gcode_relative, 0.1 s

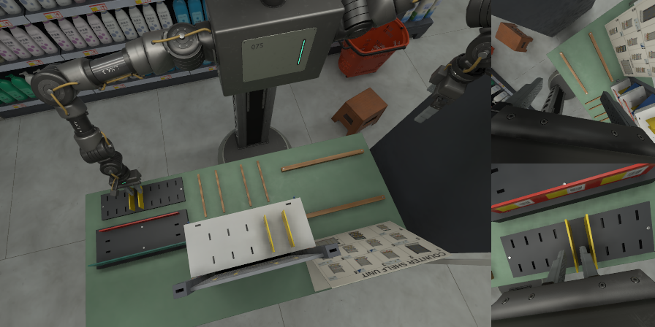R 285 -634 61, 28 0 -96, 0 -100 0, 26. L 381 380 508, 0 0 -100, 71 -70 0, 110. Base. Camera 667 -220 1109, -35 8 -93, 23 97 -1

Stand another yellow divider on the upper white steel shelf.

T1 G91 G1 X0.1 Y0.0 Z-6.5
